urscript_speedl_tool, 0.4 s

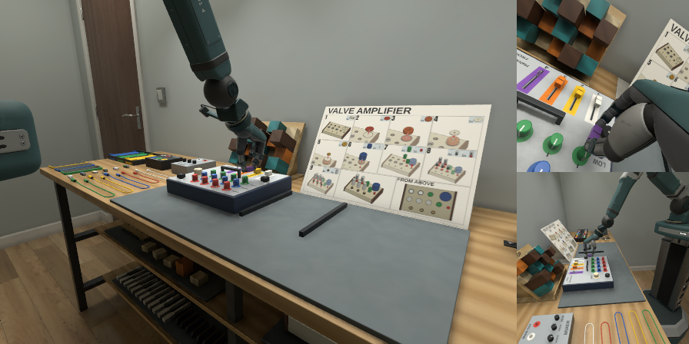R -25 160 743, -10 98 16, 77 -3 64, 11, tips 15 27 125, 15 61 126, 6 45 63. Base. Camera 266, 0 23 97, 100 1 0

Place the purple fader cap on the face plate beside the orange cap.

speedl(in_tool([0.218, 0.101, 0.039, 0.06, -0.01, -0.28]), a=5)
rq_move(255)
set_thumb([0.000, 0.000, 0.000])
set_index([0.000, 0.000, 0.000])
set_middle([0.000, 0.000, 0.000])
set_base([0.000, 0.000, 0.000])
